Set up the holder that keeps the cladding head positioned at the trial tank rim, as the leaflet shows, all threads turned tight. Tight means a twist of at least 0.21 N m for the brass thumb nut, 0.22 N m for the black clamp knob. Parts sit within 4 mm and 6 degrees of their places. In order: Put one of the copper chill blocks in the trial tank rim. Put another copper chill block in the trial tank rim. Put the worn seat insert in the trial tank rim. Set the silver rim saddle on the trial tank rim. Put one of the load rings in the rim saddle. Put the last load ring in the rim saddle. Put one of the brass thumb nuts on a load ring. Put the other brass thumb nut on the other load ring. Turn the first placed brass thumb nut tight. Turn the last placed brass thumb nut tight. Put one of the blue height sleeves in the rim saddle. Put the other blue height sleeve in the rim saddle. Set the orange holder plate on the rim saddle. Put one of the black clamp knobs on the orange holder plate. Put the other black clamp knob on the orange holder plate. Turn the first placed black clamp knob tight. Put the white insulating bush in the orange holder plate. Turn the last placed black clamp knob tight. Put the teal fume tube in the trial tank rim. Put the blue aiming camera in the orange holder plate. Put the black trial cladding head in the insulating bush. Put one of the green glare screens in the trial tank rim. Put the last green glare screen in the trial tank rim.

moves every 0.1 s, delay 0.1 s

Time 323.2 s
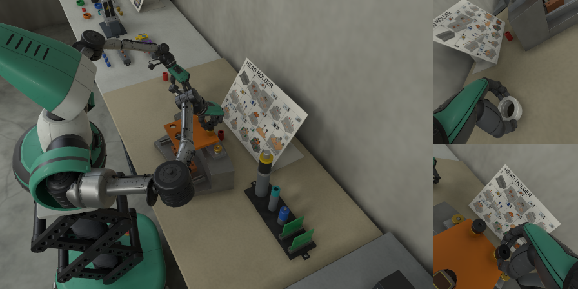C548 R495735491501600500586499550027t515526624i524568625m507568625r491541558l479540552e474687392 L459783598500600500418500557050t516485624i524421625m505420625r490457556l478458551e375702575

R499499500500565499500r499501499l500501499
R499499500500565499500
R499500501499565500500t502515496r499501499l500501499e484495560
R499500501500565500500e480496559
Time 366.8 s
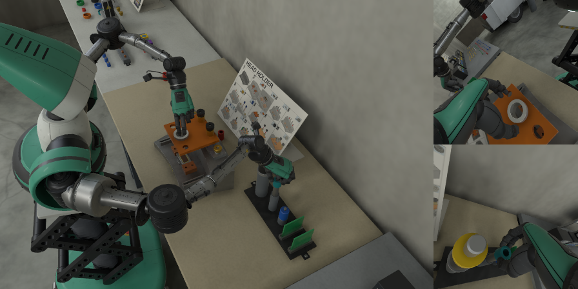C548 R553740435500600500600500495020t516529624i525563625m506565625r490543556l478542551e470690372 L468731491501600500478500597068t515495624i524411626m506412625r490460566l479462559e400684568

R477452500500500501500 L522475536500483500500
R456462498t503533486e488483475 L528484546500480500500
R440475496e484486467 L532493552500478500500
R433483496t502532487i498486495m499482492e482491467 L533499554500477500500e495498501
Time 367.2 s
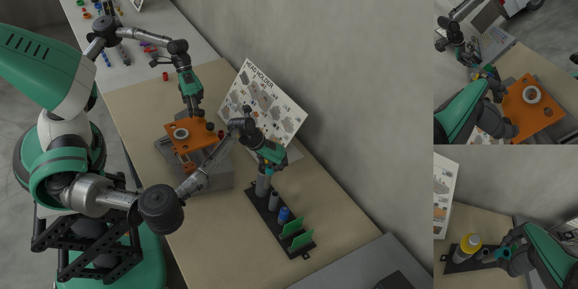C548 R538724435500600501600500495020t516529624i524562625m506565626r490543556l478542551e466683364 L479724508501600500453501588068t515495624i524411626m506412625r490460566l479462559e396684569

R429487499e484495472 L534505555500477500500
R429486504e487493481 L534508555501477500500
R431487513t502530488e493490493 L533512554501477500500
R434487523e500487506 L533514554501477500500
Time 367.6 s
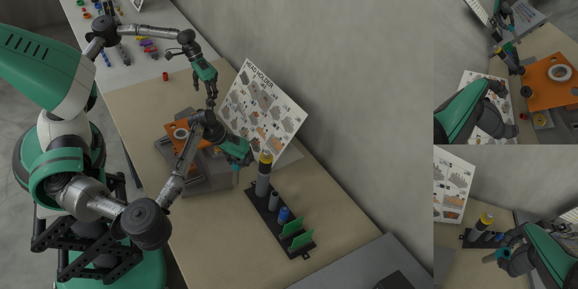C548 R510719436501600501600499495019t515529624i525561625m505565626r490543556l478542551e460680355 L493727529500600500427500569068t515495624i524411626m506412625r490460566l479462559e396684569

R439486535e508483522 L532519552500478500500
R444487544t502529488i497488496e513480537 L529526547500479500500
R451487550e514477549 L524530539501481499500
R457489552e512478554 L518533529501484499500
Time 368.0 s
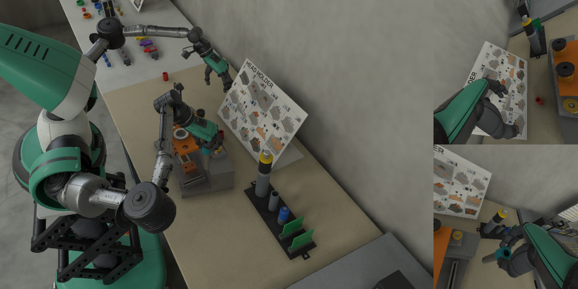C548 R488714452501600500600499495019t515529624i524562625m505565626r490543556l478542551e465673368 L505736548499600500411500545068t515495624i524411626m506412625r490460566l479462559e401686568

R463490549 L512531518501489499500
R468493543 L506529509501494500500
R475497534 L503522503
R481502526 L502515501500499499500
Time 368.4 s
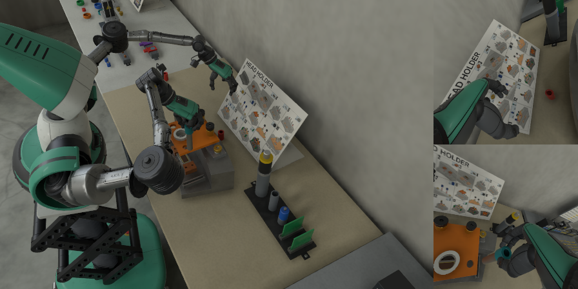C548 R475711470500600500600500495019t515529624i524562625m505565626r490543556l478542551e467667387 L509747554500600500406500535068t515495624i524411626m506412626r490460566l479462559e404689567

R488507516
R493510509 L500502500
R497507503
hold
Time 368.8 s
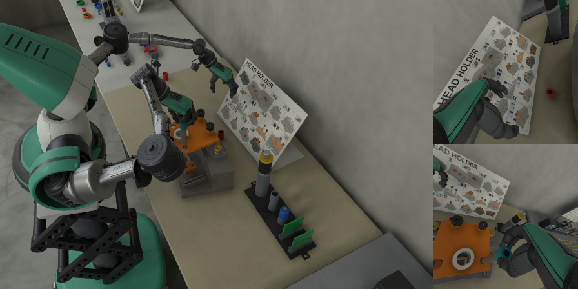C548 R472714475500600500600500495019t515529624i524562625m505565626r490543556l478542551e468667393 L509749554500600500406500535068t515495624i524411626m506412626r490460566l479462559e404690567

hold
hold
R499503500500500499500
R499506501499500498500
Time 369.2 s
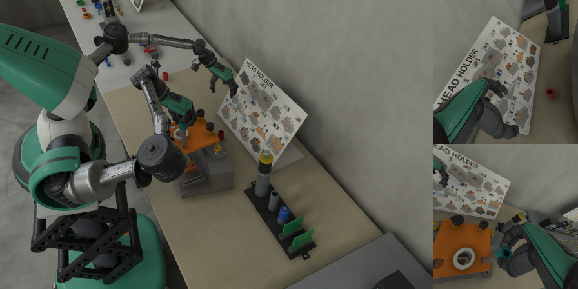C548 R472715475500600500600500495019t515529624i524562625m505565626r490543556l478542551e468668393 L509749554500600500406500535068t515495624i524411626m506412626r490460566l479462559e404690567

R499507502498500497500e497494507
R499506501498500497500e495490506
R499505500e495490503
R499505500500500499500e497494501
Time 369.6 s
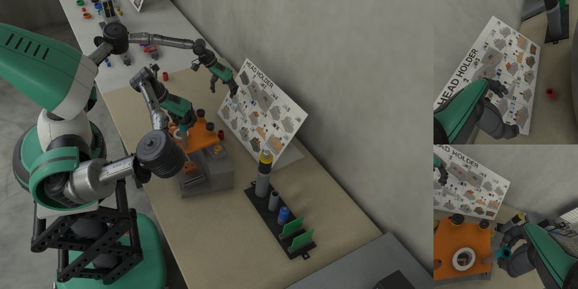C548 R472718475504600498600496495019t515529624i524562625m505565626r490543556l478542551e467665395 L509749554500600500406500535068t515495624i524411626m506412626r490460566l479462559e404690567

R500504500e498496501
R500504500
R500503500
R500504500
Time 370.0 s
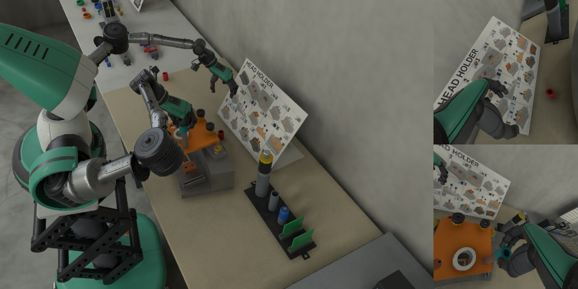C548 R472720475504600498600496495019t515529624i524562625m505565626r490543556l478542551e467664395 L509749554500600500406500535068t515495624i524411626m506412626r490460566l479462559e404690567

Rt501528489
R500501499
hold
hold
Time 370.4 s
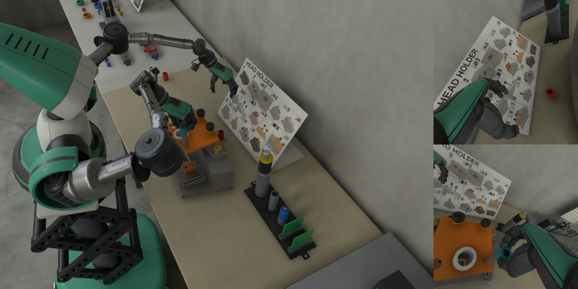C548 R472720475504600498600496495019t515529624i524562625m505565626r490543556l478542551e467665395 L509749554500600500406500535068t515495624i524411626m506412626r490460566l479462559e404690567

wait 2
R499503500
R499507500
R500513500
R500516500
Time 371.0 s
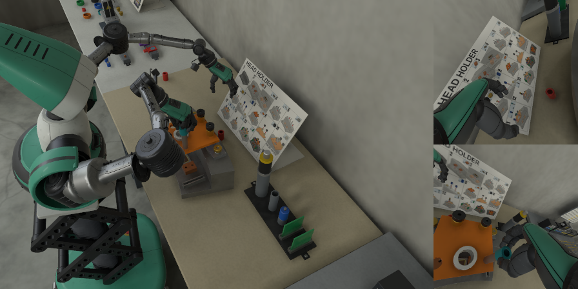C548 R472723475504600498600496495019t515529624i524562625m505565626r490543556l478542551e467666395 L509749554500600500406500535068t515495624i524411626m506412626r490460566l479462559e404690567

R500521500
R500523500
R500526500
R500526500e503508505
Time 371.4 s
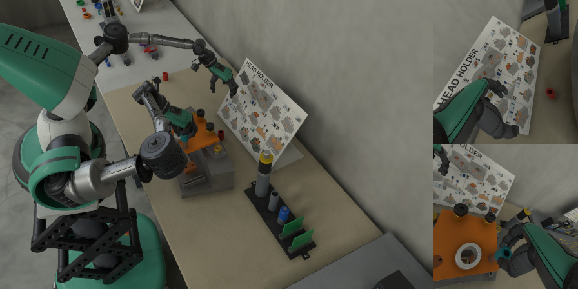C548 R472732475504600498600496495019t515529624i524562625m505565626r490543556l478542551e469670397 L509749554500600500406500535068t515495624i524411626m506412626r490460566l479462559e404690567

R500523499
R500516499
R500510500
R500507500t500522493i498490497m501486494
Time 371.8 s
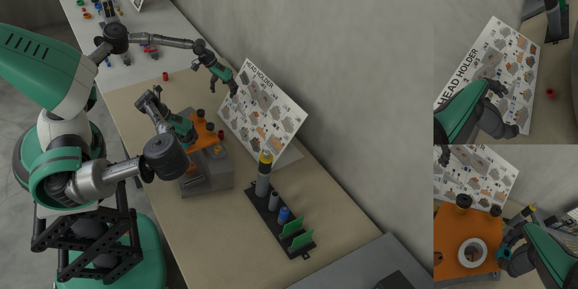C548 R472740475504600498600496495019t515529624i524562625m505565626r490543556l478542551e470672398 L509749554500600500406500535068t515495624i524411626m506412626r490460566l479462559e404690567

R500505500t500507498i499497499m501495498
R500503499t500499500i500501500m500501500
R500500499i500502500
R500498499t500499500i500502500m499502500
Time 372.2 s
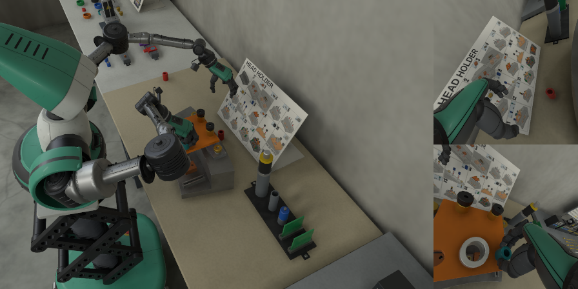C548 R472741475504600498600496495024t515527624i524564625m505567626r490543556l478542551e470673398 L509749554500600500406500535068t515495624i524411626m506412626r490460566l479462559e404690567

Rt500499500i500502500m499502500
Rt500495500i500506500m500505500r500499501l500499501
Rt500491500i500509500m501507500r500500503
Rt500494500m501505499r500499504l501498505
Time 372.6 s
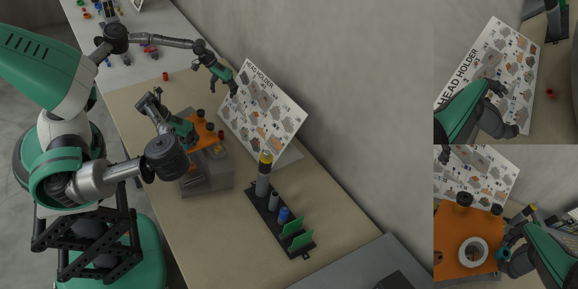C548 R472741475504600498600496495034t515522624i524570625m505572626r490542557l478541551e470673398 L509749554500600500406500535068t515495624i524411626m506412626r490460566l479462559e404690567

Rr500497504l501499504
Rr500497504l501498504
R500496500m501500500r500498504l501498503
R499492500r500500502l501499503
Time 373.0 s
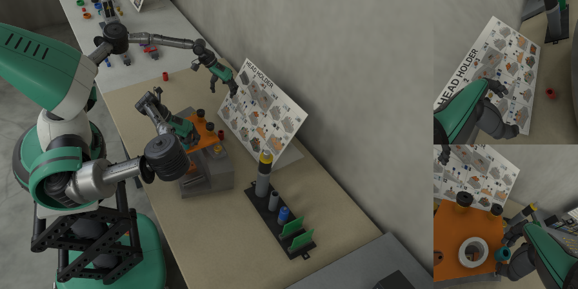C548 R472740475504600498600496495040t514519624i524574625m506574625r490539563l479538557e470673398 L509749554500600500406500535068t515495624i524411626m506412626r490460566l479462559e404690567

R500485500r500500502
R501481498t500497500i500504500m500503500
R506481491t500495500i500506500m500505500r500500502l500501501
R511484482500499500500r500501501e497493476
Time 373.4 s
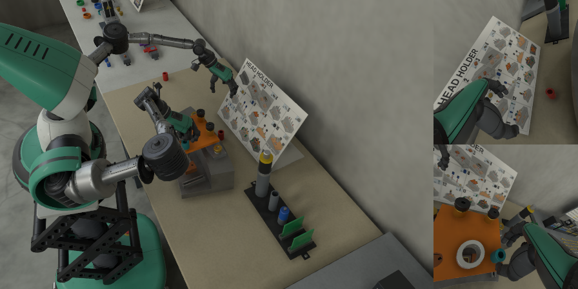C548 R473734474504600498600496495045t514516624i524577625m506577625r490539565l479538559e469670395 L509749554500600500406500535068t515495624i524411626m506412626r490460566l479462559e404690567

R519494470500498501500r500501501e497497461
R525504461500497501500
R531512452500496501500
R534515447500496500500
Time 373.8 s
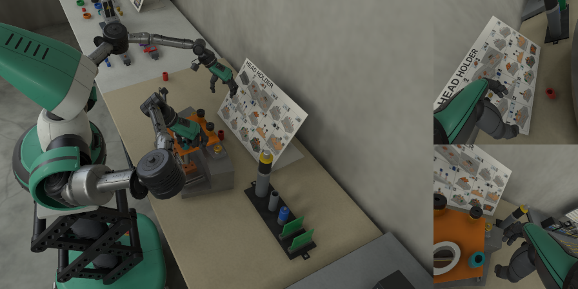C548 R482734460503600498600497499050t514514624i524580625m507579625r490540566l479539559e468672377 L509749554500600500406500535068t515495624i524411626m506412626r490460566l479462559e404690567

R537517446500496500500e483519438
R540517448500496500500e479521443
R544517452500495501500e478522452
R548518457501496501500e480519463
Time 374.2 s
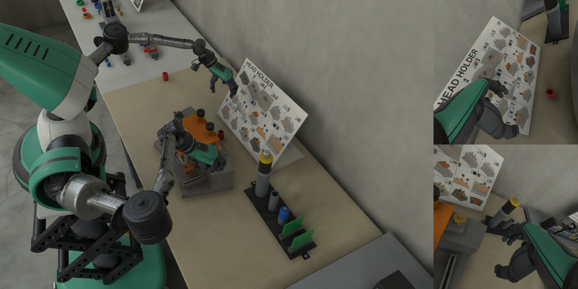C548 R498741439502600499600498505050t514514624i524580625m507579625r490540566l479539559e459681354 L509749553500600500406500535068t515495624i524411626m506412626r490460566l479462559e404690567

R554518464501496500500
R558518470500496500500
R561518477500496500500
R563517483500496500500
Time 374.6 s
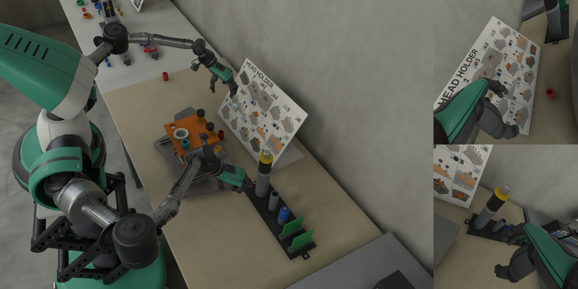C548 R520748426500600499599500511050t514514624i524580625m507579625r490540566l479539559e456686348 L509749553500600500406500535068t515495624i524411626m506412626r490460566l479462559e404690567

R563516489501496499500e515503519
R562515493501496499500
R557513495501497499500
R549511497500497500500
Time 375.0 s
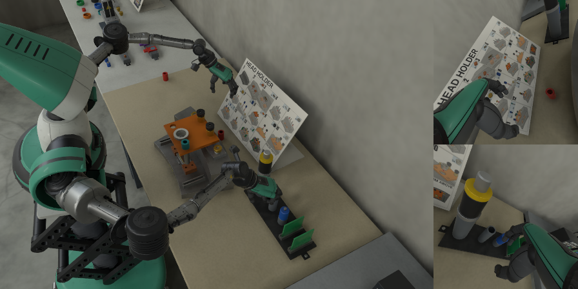C548 R545755421500600500599500517050t514514624i524580625m507579625r490540566l479539559e463688356 L509749554500600500406500535068t515495624i524411626m506412626r490460566l479462559e404690567

R540509498
R532506499501498499500
R523505500
R516503502501499499500
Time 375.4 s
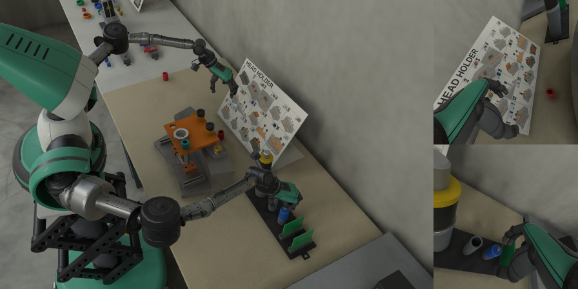C548 R558758419499600500598501520050t514514624i524580625m507579625r490540566l479539559e468692365 L509749554500600500406500535068t515495624i524411626m506412626r490460566l479462559e404690567

R508501502
hold
hold
hold
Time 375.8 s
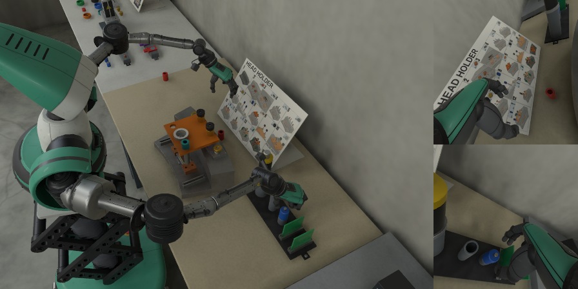C548 R561758420500600500598500520050t514514624i524580625m507579625r490540566l479539559e469693366 L509749554500600500406500535068t515495624i524411626m506412626r490460566l479462559e404690567

hold
R500505501
R499511501
R498517502e502503504
R499519502
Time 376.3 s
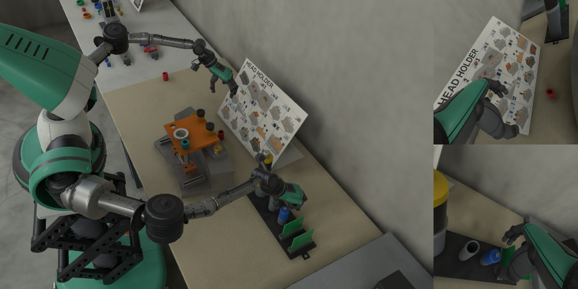C548 R560761420500600500598500520050t514514624i524580625m507579625r490540566l479539559e469694367 L509749554500600500406500535068t515495624i524411626m506412626r490460566l479462559e404690567

R499519501
R499518500t501504500i500497500m500497500
R500513499t501509500i500492500m500492500
R500509500t500512500i500488500m500488500
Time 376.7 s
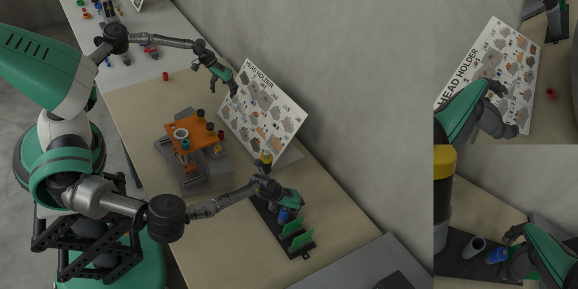C548 R560769421500600500598500520047t515516624i524578625m507578625r490540566l479539559e470697368 L509749554500600500406500535068t515495624i524411626m506412626r490460566l479462559e404690567

Rt500511500i500488500m500488500
Rt500510500i500488500m500489500
Rt500502500i500495500m499500500
Rt501506498i499498499m500497498
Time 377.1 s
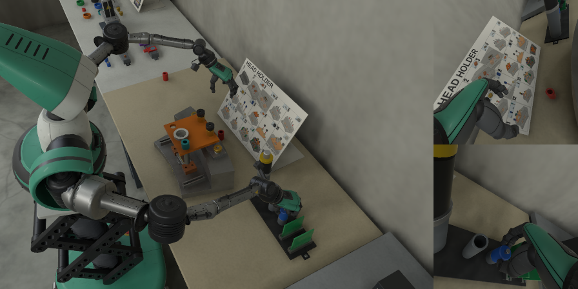C548 R560770421500600500598500520026t515525625i525565626m507566626r490540566l479539559e470697369 L509749554500600500406500535068t515495624i524411626m506412625r490460566l479462559e404690567

Rt502520494i498492497m499491496r500500498l500500498
Rt503531489i497486495m500485494r500500497
Rt502524492i498488496m500488495l501500497
Rt502525492i498487496m500487495r500500497
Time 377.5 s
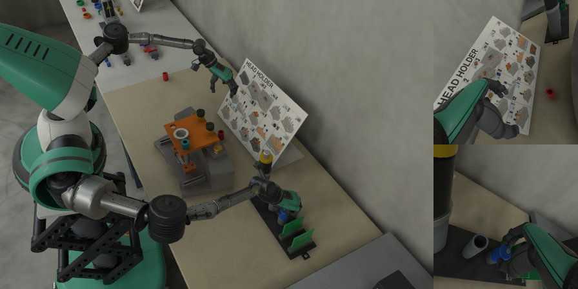C548 R560771421500600500598500520024t515527624i524566625m506566625r490540564l479539557e470697369 L509749554500600500406500535068t515495624i524411626m506412626r490460566l479462559e404690567

Ri498486496m499486495r500500497l501501498
Rt502526491l500500498
Rr500500497l500500498
R500498500t502528489i498486495m500486494l500500498
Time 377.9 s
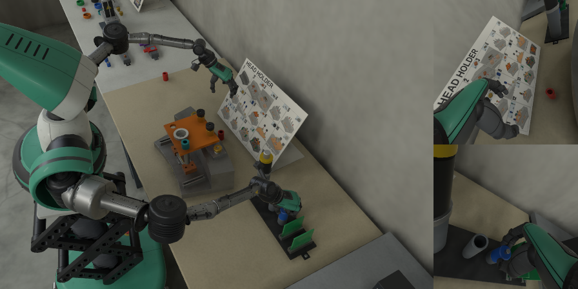C548 R560770421500600500598500520023t515527624i524565625m506566625r490540561l479540555e470697369 L509749554500600500406500535068t515495624i524411626m506412626r490460566l479462559e404690567

R500495500t502529489r500501497l500501498
R500490500i498485495m500485494l500501498
R499484500t503530489r500501498
R499478500i497485495m499484494r500501499l500501499
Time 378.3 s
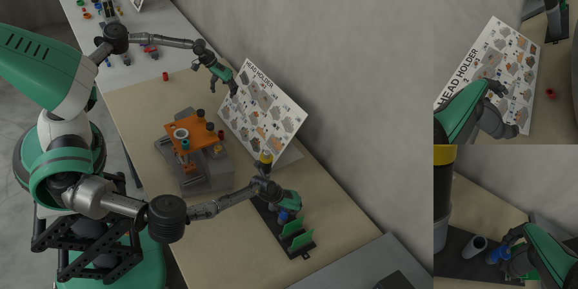C548 R560768421500600500598500520023t515527624i525565625m507566625r490541558l479540552e469696368 L509749554500600500406500535068t515495624i524411626m506412626r490460566l479462559e404690567

R500473500t503533486i497483494m499483492l500501499
R500466501r499501499
R498460501t503533487m499483493r499501499e497482496
R495451504t504532487i497484494r500501499e496479495
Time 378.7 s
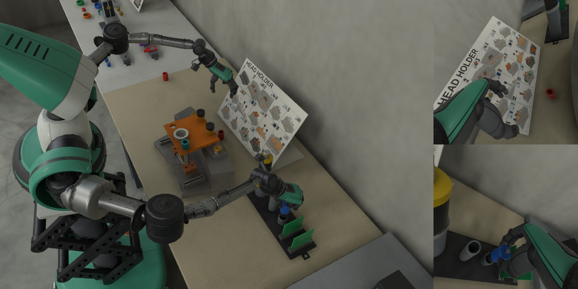C548 R560757421500600500598500520023t515527624i525565625m507566625r490542556l478541551e468691366 L509749554500600500406500535068t515495624i524411626m506412626r490460566l479462559e404690567

R491443507500499500500e495477495
R483440514499497500500t504531488i497485495m498484493e493477494
R474438521500494500500e492475494 Le499499500
R464446529500492501500t503530488e491477494
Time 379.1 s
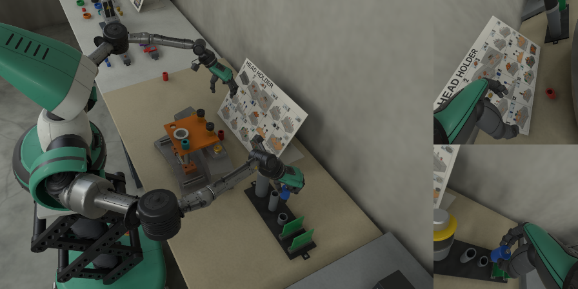C548 R555734425501600500597499522023t515527624i525565625m506566625r490542556l478542551e466682364 L509749554500600500406500535068t515495624i524411626m506412626r490460566l479462559e404690567

R456454535500492501500
R450464540500492501500
R446475543500492501500
R443484545500492501500e497486505
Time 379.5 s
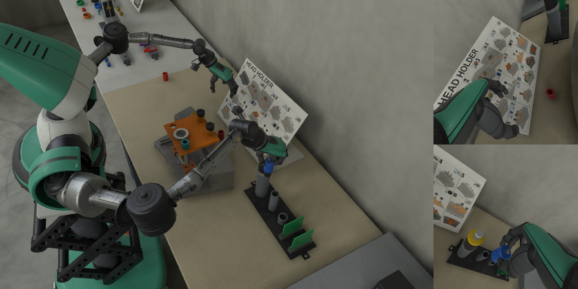C548 R538717439500600500594500533023t515527624i525565625m505566625r490542556l478542551e463675362 L509749554500600500406500535068t515495624i524411626m506412626r490460566l479462559e404690567

R442491547500492501500e499487509
R441497547500491501500e501488513
R441501547500491501500e503489517
R441504546500492500500e504489521
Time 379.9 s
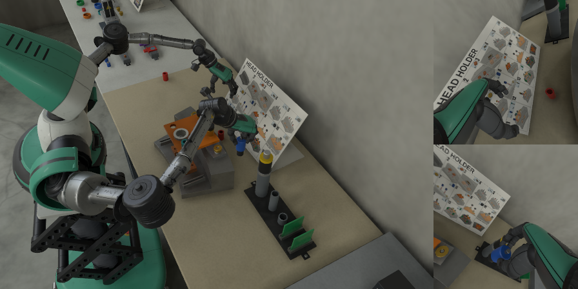C548 R515715457500600500590500543023t515527624i525565625m505566625r490542556l478542551e463670367 L509749554500600500406500535068t515495624i524411626m506412626r490460566l479462559e404690567

R441506546500492500500e505490525
R441506546501492501500e504488530
R442506545501492501500
R443506545500492501500
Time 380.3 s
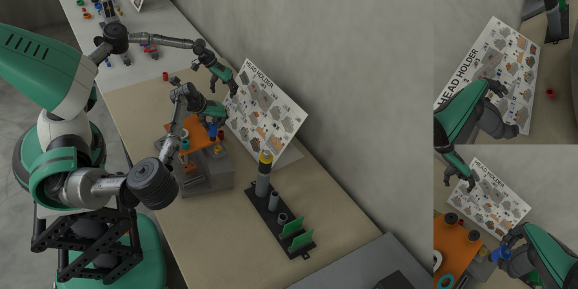C548 R492717476500600500585500553023t515527624i525565625m505566625r490542556l478542551e465665379 L509749554500600500406500535068t515495624i524411626m506412626r490460566l479462559e404690567

R443506544500492501500
R447506541500493500500e499491542
R453505536501493500500e496492540
R462507530501494500500e496495533
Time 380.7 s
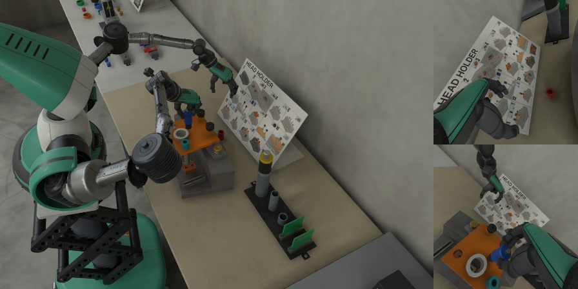C548 R470720493501600499579500561023t515527624i525565625m505566625r490542556l478542551e465662396 L509749554500600500406500535068t515495624i524411626m506412626r490460566l479462559e404690567

R470510523500495501500e497499527
R479512515
R487512509
R494510504501499500500
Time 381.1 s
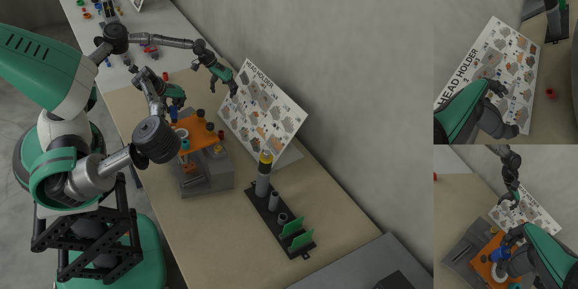C548 R459724502500600499575501566023t515527624i525565625m505566625r490542556l478542551e464662405 L509749554500600500406500535068t515495624i524411626m506412626r490460566l479462559e404690567

hold
hold
hold
R500502499500500499500
